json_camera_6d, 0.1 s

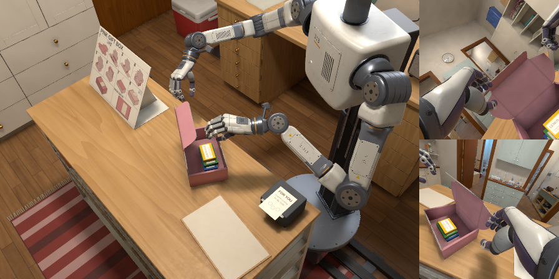R -92 -176 1549, 17 91 37, -74 37 -57, 34, tips 15 23 124, 21 71 125, 4 72 125, -12 71 122, -27 74 109. L 16 -16 1334, -69 51 52, 72 52 46, 34, tips 15 -23 124, 21 -71 126, 4 -71 125, -13 -72 121, -27 -74 109. Base. Camera 2092, -7 -64 -77
{"right": {"position": [-0.092, -0.176, 1.549], "rotation": [0.656, 0.181, -0.732, -0.736, 0.367, -0.569], "gripper": 0.034, "thumb": [0.015, 0.023, 0.124], "index": [0.021, 0.071, 0.125], "middle": [0.004, 0.072, 0.125], "ring": [-0.012, 0.071, 0.122], "little": [-0.027, 0.074, 0.109]}, "left": {"position": [0.016, -0.016, 1.334], "rotation": [0.033, -0.688, 0.725, 0.725, 0.516, 0.456], "gripper": 0.034, "thumb": [0.015, -0.023, 0.124], "index": [0.021, -0.071, 0.126], "middle": [0.004, -0.071, 0.125], "ring": [-0.013, -0.072, 0.121], "little": [-0.027, -0.074, 0.109]}, "base": [0.000, 0.000, 0.000]}

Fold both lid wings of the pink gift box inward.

{"right": {"position": [-0.112, -0.180, 1.536], "rotation": [0.519, 0.160, -0.840, -0.834, 0.310, -0.457], "gripper": 0.033, "thumb": [0.015, 0.023, 0.124], "index": [0.021, 0.071, 0.125], "middle": [0.004, 0.071, 0.125], "ring": [-0.013, 0.071, 0.122], "little": [-0.027, 0.074, 0.109]}, "left": {"position": [0.026, -0.002, 1.323], "rotation": [0.102, -0.703, 0.703, 0.824, 0.456, 0.336], "gripper": 0.033, "thumb": [0.015, -0.023, 0.124], "index": [0.021, -0.070, 0.126], "middle": [0.004, -0.072, 0.125], "ring": [-0.013, -0.072, 0.121], "little": [-0.027, -0.074, 0.109]}, "base": [0.000, 0.000, 0.000]}
